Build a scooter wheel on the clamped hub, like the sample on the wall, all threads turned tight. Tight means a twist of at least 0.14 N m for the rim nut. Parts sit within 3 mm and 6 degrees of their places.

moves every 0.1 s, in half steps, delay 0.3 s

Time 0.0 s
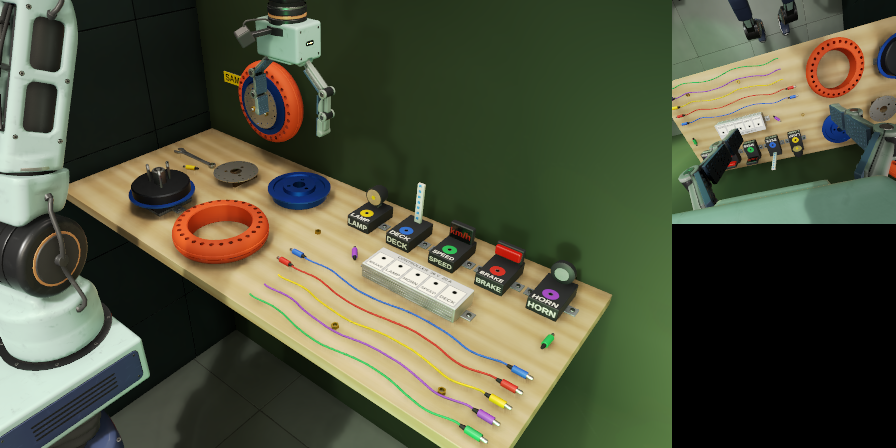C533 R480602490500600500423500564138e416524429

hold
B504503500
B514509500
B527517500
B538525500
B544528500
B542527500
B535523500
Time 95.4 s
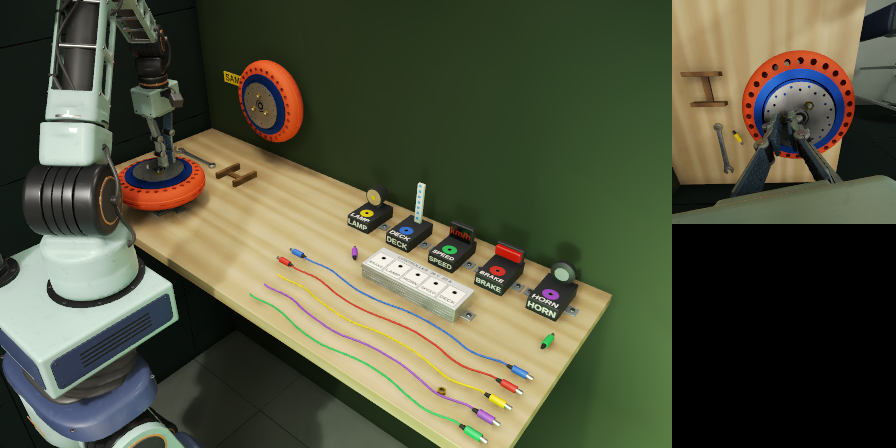C533 R397656562500600500430500429012e402539489

R499500502500616500500
R499500502500616500500
R501500502500616500500
R501500502498616499500
R501500502498616499500e460508501
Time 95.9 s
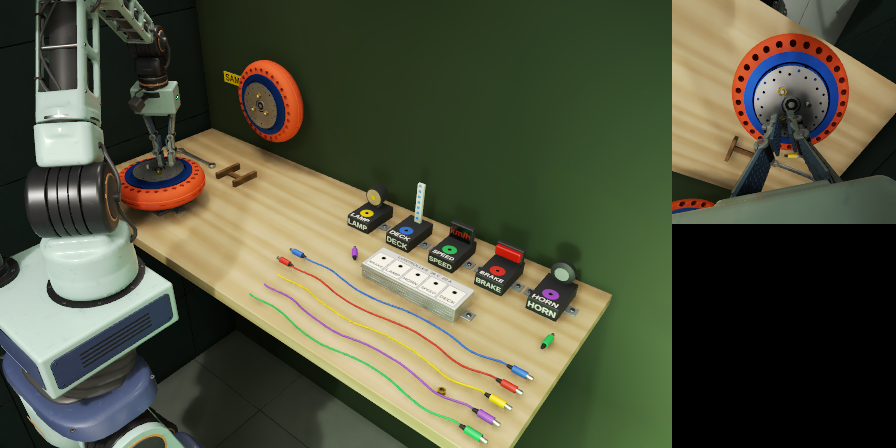C533 R396656562499600500402499519012e393539488

R501500502501616498500
R501500502501618498500
R501500502501616498500
R501500502499616498500
R502500501498614499500
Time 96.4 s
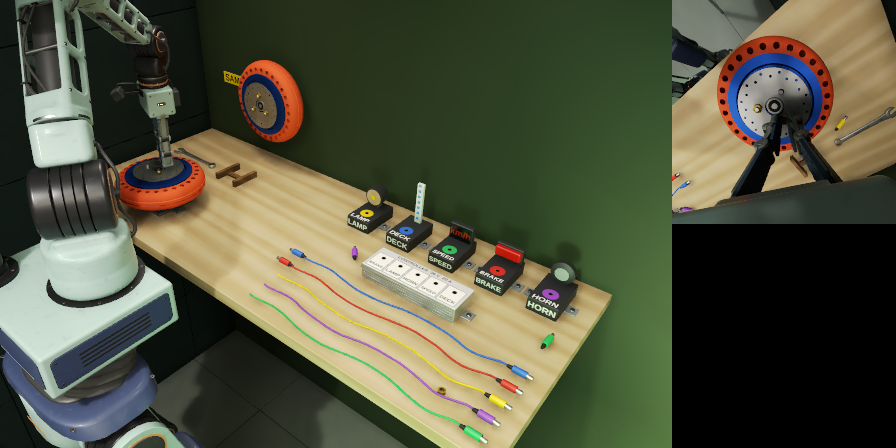C533 R396656562499600500483500599012e384541488

R502500501500616500500
R502500501501616498500
R502500501499592498500
R502500501499544498500
R502500501500510500500e490506499
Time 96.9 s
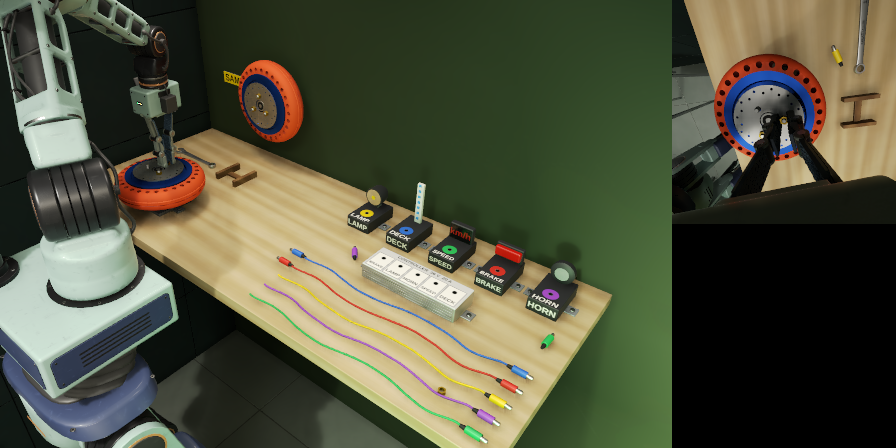C533 R396656563499600500572500570012e375544488

Re494504498
hold
hold
hold
R502500501501500498510
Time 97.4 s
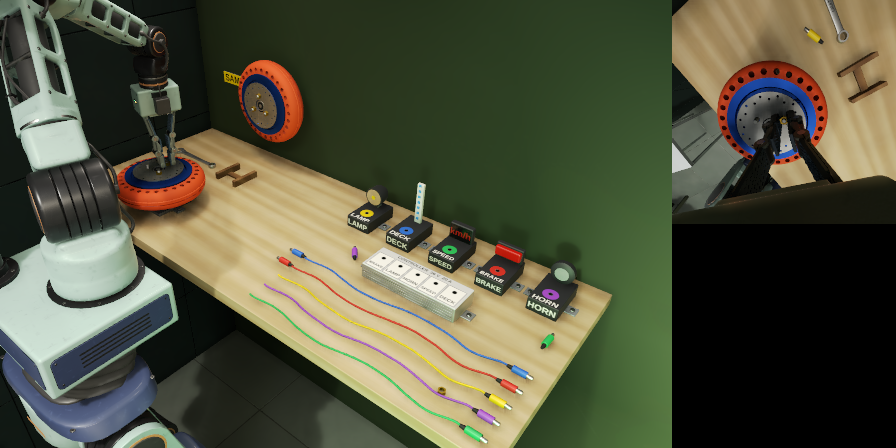C533 R396656563499600500584501554012e373545488

R502500501501500498509
R500500500500500500500
hold
R498500499500492500500
R501500498500452500500
R501500498500408500500
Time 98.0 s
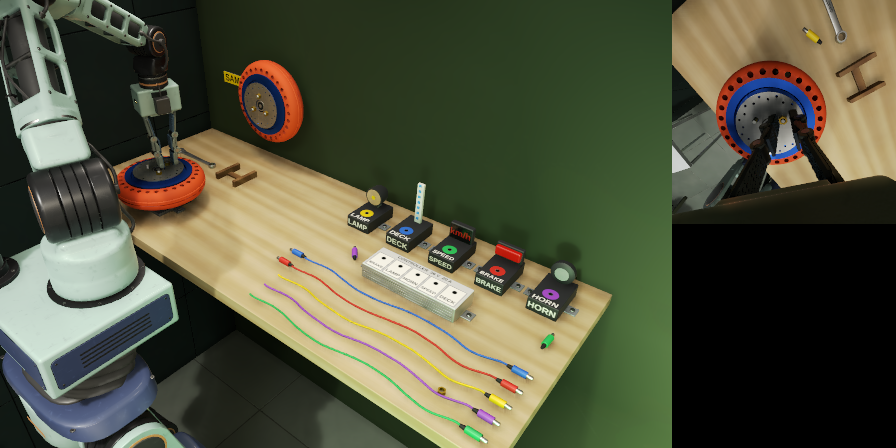C533 R397656563500600500584500554021e373545488

R500498500500388500500
R500498500500384500500
R500500500500384500500
R500500500500384500500
R500500500499384502500
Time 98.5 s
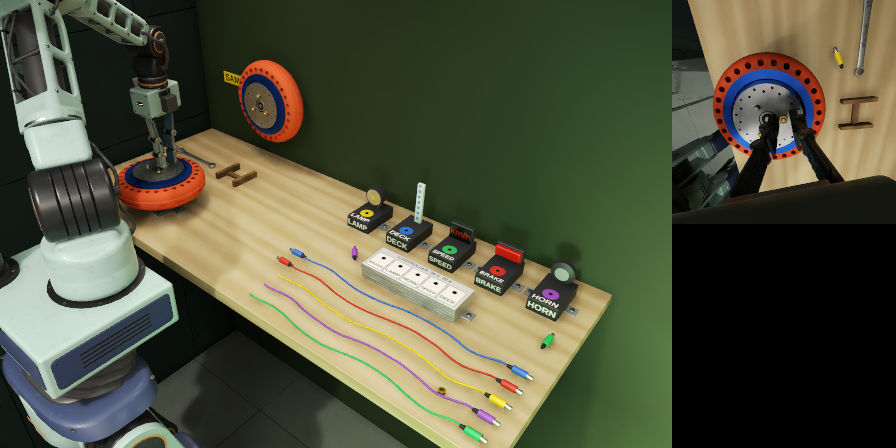C533 R396656563500600500532500595021e380542488

R500500500499382502500
R500500500500384500500e527494501
R500500500500386500500
R500500500500384500500
R502500501500384500500
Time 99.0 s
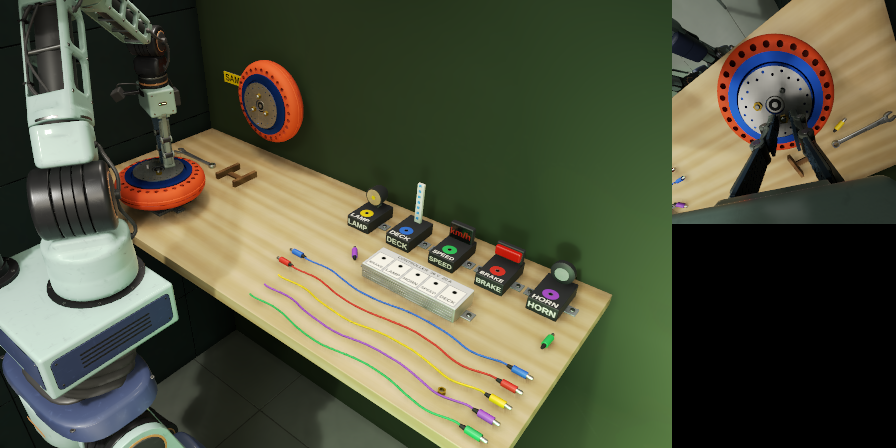C533 R397656563500600500423500564021e389540488

R500500500500384500500
R498500499499384502500
R500500500499386502500
R500500500500386500500
R500500500500384500500e525500501
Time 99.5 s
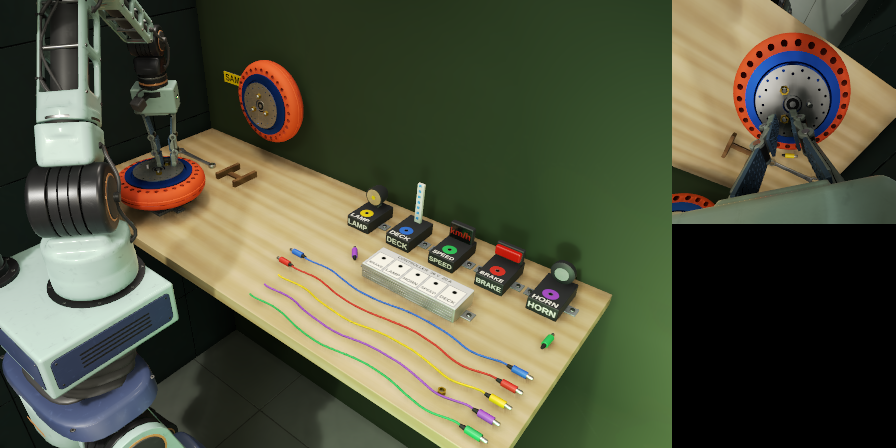C533 R396656563500600500404500470021e398539489

R500500500500384500500
R500500500500386500500
R500500500499386502500
R500500500499384502500
R500500500502382501500
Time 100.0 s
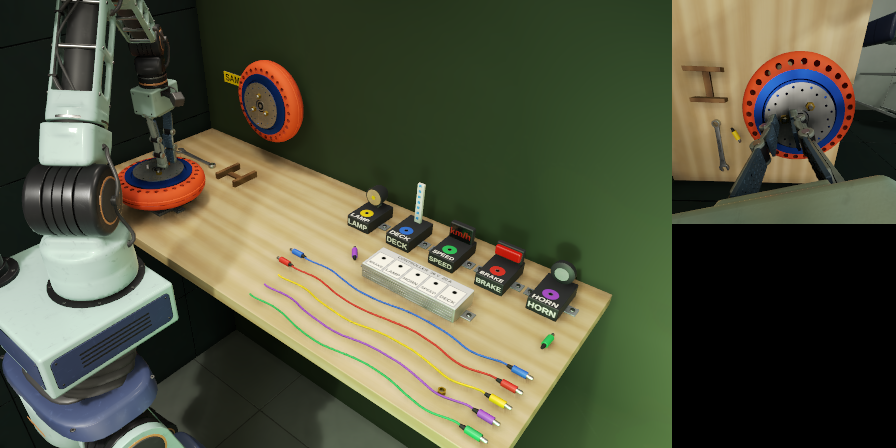C533 R396656563500600500481500402021e406539489

R500500500502384501500
R500500500500392500479e526506503
R500502500500434500500
R498502499500476500500
hold
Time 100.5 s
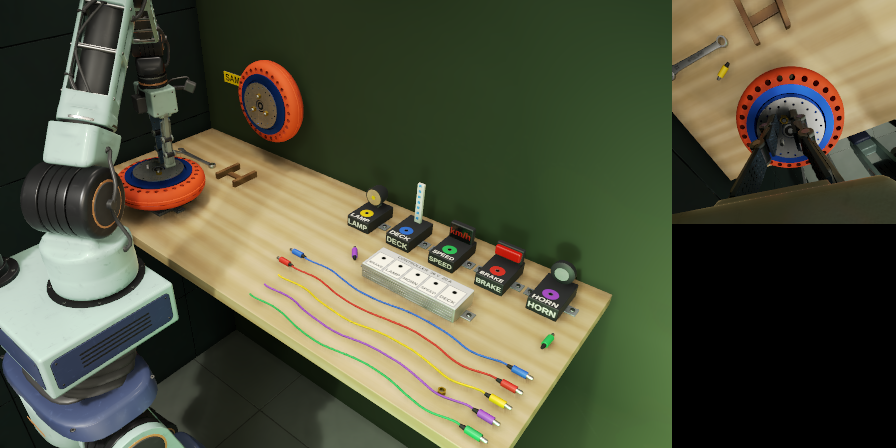C533 R396656563500600500578500438021e415540490

hold
hold
R501500498500508500500
R501500498500548500500
R501500498500592500500
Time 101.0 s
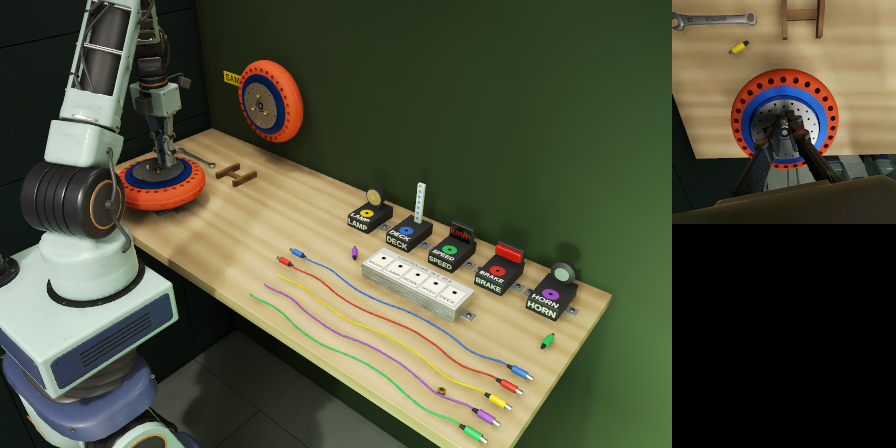C533 R396656563500600500589500455012e416541490

R500500500500614500500
R498500499498616499500
R498500499498616499500
R498500499500616500500
R498500499500616500500e463498498
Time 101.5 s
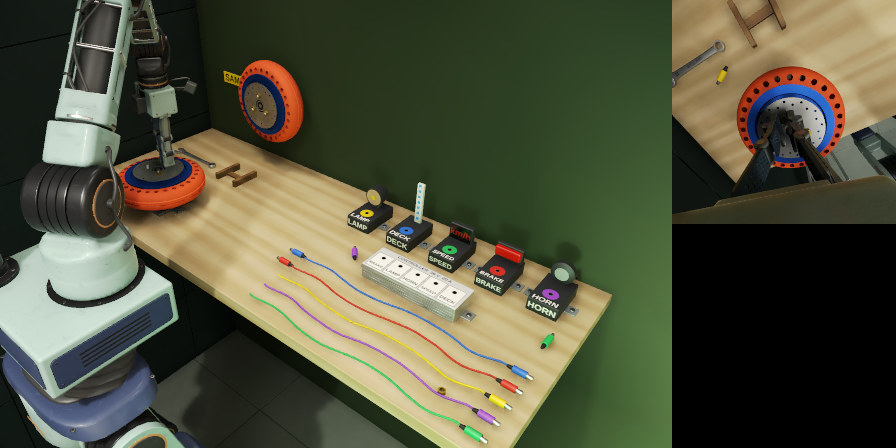C533 R397656563500600500540500409012e410539489

R499500502500616500500
R499500502500616500500
R499500502500616500500
R499500502500614500500
R499500502500616500500
